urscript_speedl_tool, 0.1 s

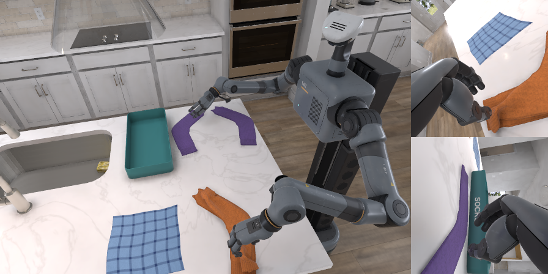R -95 831 1157, -73 68 5, -27 -23 -94, 35, tips 17 21 123, 26 73 125, 6 72 124, -15 72 121. L 87 784 392, 1 100 0, 99 -1 15, 35, tips 17 -21 124, 26 -72 124, 6 -73 124, -15 -72 121. Base. Camera 899, -3 66 75, 100 5 0

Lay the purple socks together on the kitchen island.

speedl(in_tool([0.028, -0.187, -0.083, 0.54, 0.82, 0.76]), a=5) # right
rq_move(162) # right
set_thumb([0.000, 0.000, 0.000]) # right
set_index([0.000, 0.000, 0.000]) # right
set_middle([0.000, 0.000, 0.000]) # right
set_ring([0.000, 0.000, 0.000]) # right
speedl(in_tool([0.000, 0.000, 0.000, 0.00, 0.00, 0.00]), a=5) # left
rq_move(163) # left
set_thumb([0.000, 0.000, 0.000]) # left
set_index([0.000, 0.000, 0.000]) # left
set_middle([0.000, 0.000, 0.000]) # left
set_ring([0.000, 0.000, 0.000]) # left
set_base([0.000, 0.000, 0.00])
